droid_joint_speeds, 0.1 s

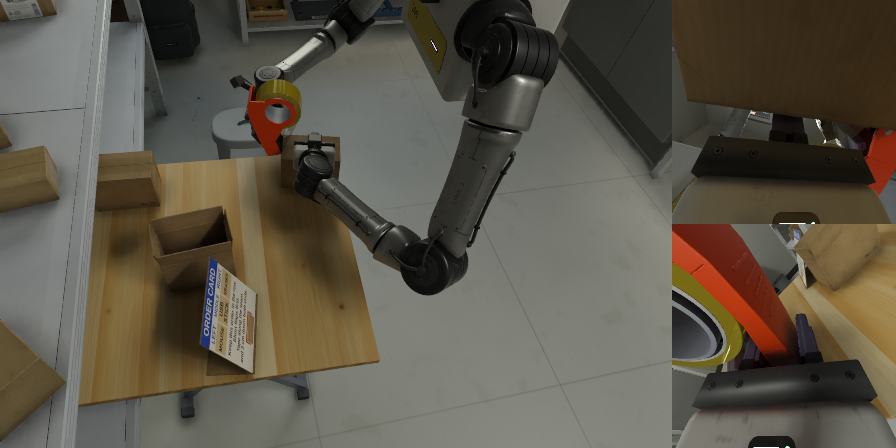R joints 10 32 -40 99 122 -40 118, 413 -56 257, 19 98 -4, 83 -18 -53, 30. L joints 16 30 -59 107 95 -46 -73, 294 -35 234, -20 -93 -30, 98 -21 0, 0. Torso joints 235. Base. Camera 485 826 1079, -18 -57 -80, -98 21 7

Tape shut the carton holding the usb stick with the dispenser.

[-0.14, 0.00, 0.10, 0.20, -0.21, 0.05, -0.56, 1.00, 0.00, 0.00, 0.00, 0.00, 0.00, 0.00, 0.00, 1.00, 0.000, 0.000, 0.000, 0.00]
